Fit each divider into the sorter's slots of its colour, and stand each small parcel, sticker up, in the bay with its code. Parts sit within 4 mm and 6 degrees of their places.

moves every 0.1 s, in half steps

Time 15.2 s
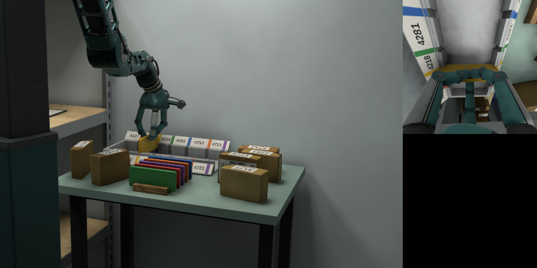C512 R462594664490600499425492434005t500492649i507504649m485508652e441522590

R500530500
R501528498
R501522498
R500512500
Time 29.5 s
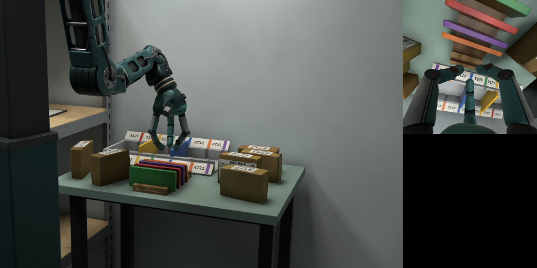C512 R479588614500600509416495554028t500478653i520511653m481511653e438535559

R491500459498538499500
R491500459497536500500
R494500468497530500500
R496502475500524500500
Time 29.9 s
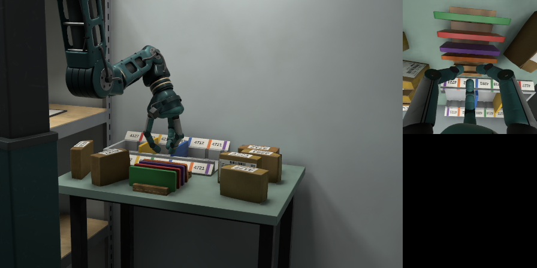C512 R477588607502600508431496572028t500478653i520511653m481511653e437535555

R496500485500514500500
R497500490500508500500
hold
hold
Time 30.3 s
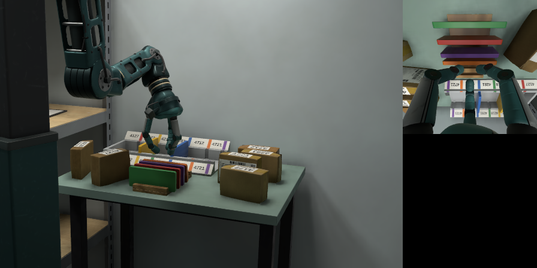C512 R477588605503600509435496576028t500478653i520511653m481511653e436535554

hold
R500504500495500504500
R500508497489498505500
R500516497488498503500
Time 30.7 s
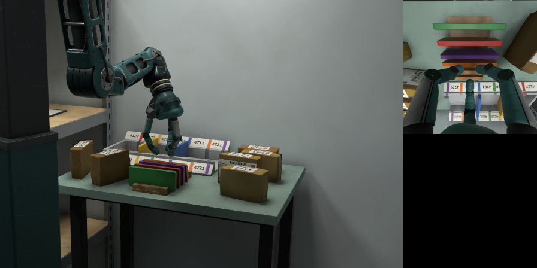C512 R477589605501600504435498576028t500478653i520511653m481511653e437535556

R500524497490500503500
R498524499493500502500
R498520499
R498514499
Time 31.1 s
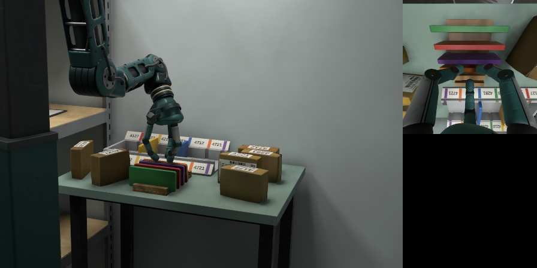C512 R477594604500600500435500576028t500478653i520511653m481511653e438535558

R501508498
R502504501
R502504504i499500500
R501504506
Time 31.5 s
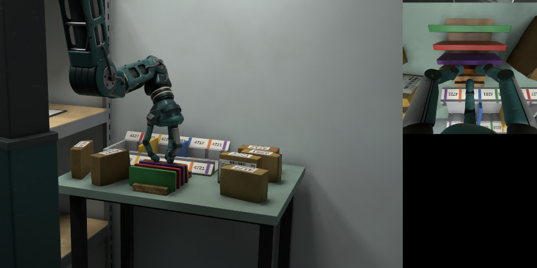C512 R477594604500600500435500576028t500478653i519511652m481511653e438535558

R502502507
R502500507
hold
R500500503
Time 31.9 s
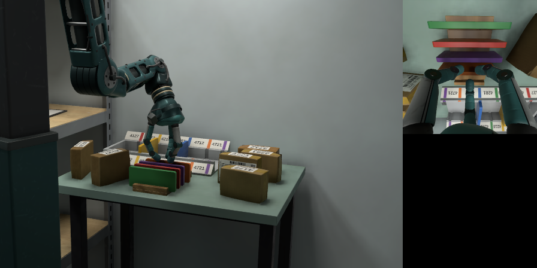C512 R477594605500600500435500576027t500478653i518510652m481511653e438534559

R500502500t500501500
R500498500
hold
hold
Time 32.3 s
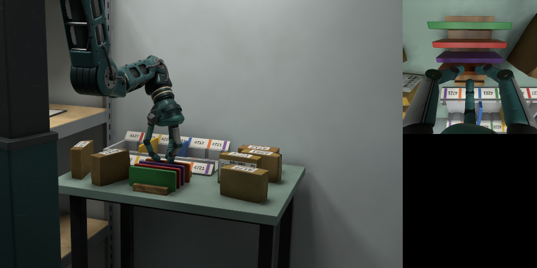C512 R477594605500600500435500576027t500479653i518511652m481511653e438534559

hold
hold
hold
hold
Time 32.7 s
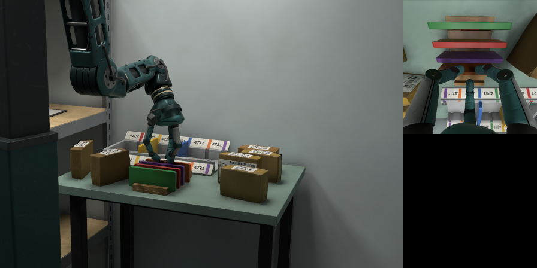C512 R477594605500600500435500576026t500479653i518511652m481511653e438534559

hold
hold
hold
hold
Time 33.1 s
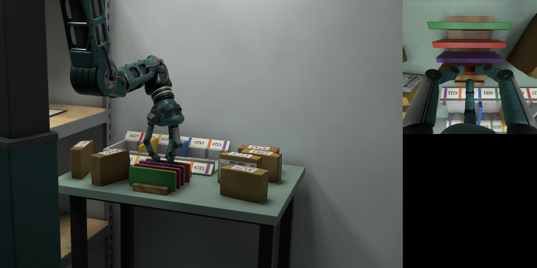C512 R477594605500600500435500576026t500479653i518511652m481511653e438534559

hold
hold
hold
hold
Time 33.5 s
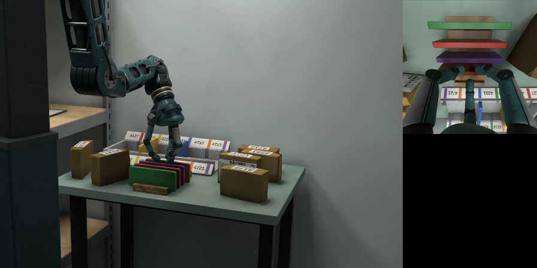C512 R477594605500600500435500576026t500479653i518511652m481511653e438534559

hold
hold
hold
R505502496
